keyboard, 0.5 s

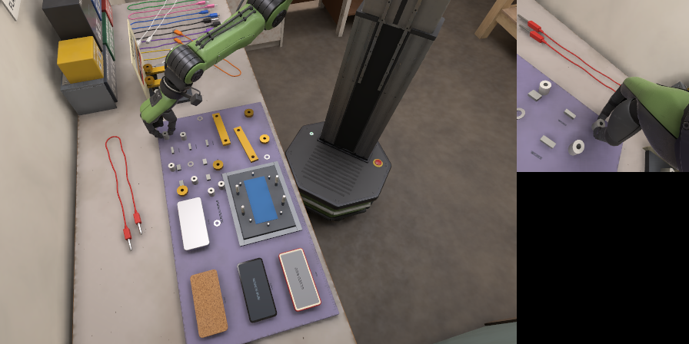R -258 697 538, 1 100 0, -94 1 -35, 3, tips 15 33 124, 16 58 126, 6 44 69, -10 41 61. Base. Camera 728, 0 86 51, 100 -1 0

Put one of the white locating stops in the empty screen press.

> d24 r21 s13 q4 x3 thumb 0 -1 1 middle 0 0 -3 ring 0 1 -1
